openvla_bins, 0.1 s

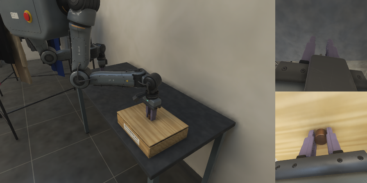R 71 134 899, 0 88 48, -55 -40 73, 27. L -288 -151 1375, -2 85 53, 31 51 -80, 28. Base. Camera 1402, 1 -88 -48

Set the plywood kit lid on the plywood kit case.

128 129 128 128 128 128 1 128 128 128 128 128 128 77 128 128 128
